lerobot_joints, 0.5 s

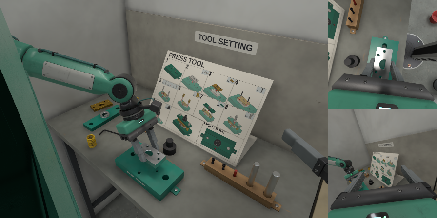R joints 6 15 -18 116 -102 50 -48, 526 -18 316, 39 92 -7, 92 -40 -5, 110. L joints -7 64 -29 119 66 -55 137, 371 307 89, 11 -41 -91, -97 -24 -1, 46. Torso joints 862. Base. Camera 150 -91 555, 47 68 -56, 82 -57 0
{"right_j1.pos": 5.9, "right_j2.pos": 15.2, "right_j3.pos": -17.8, "right_j4.pos": 115.7, "right_j5.pos": -102.1, "right_j6.pos": 50.2, "right_j7.pos": -48.4, "right_grip.pos": 100, "left_j1.pos": -6.8, "left_j2.pos": 64.4, "left_j3.pos": -29.1, "left_j4.pos": 118.9, "left_j5.pos": 65.8, "left_j6.pos": -54.7, "left_j7.pos": 136.6, "left_grip.pos": 42, "t1.pos": 862.3, "forward.pos": 0.0, "left.pos": 0.0, "turn_left.pos": 0.0}

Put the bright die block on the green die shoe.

{"right_j1.pos": 5.9, "right_j2.pos": 15.2, "right_j3.pos": -17.8, "right_j4.pos": 115.7, "right_j5.pos": -102.0, "right_j6.pos": 50.1, "right_j7.pos": -48.4, "right_grip.pos": 100, "left_j1.pos": -7.8, "left_j2.pos": 64.4, "left_j3.pos": -29.3, "left_j4.pos": 117.9, "left_j5.pos": 65.9, "left_j6.pos": -53.4, "left_j7.pos": 135.4, "left_grip.pos": 28, "t1.pos": 862.5, "forward.pos": 0.1, "left.pos": -0.2, "turn_left.pos": 0.0}
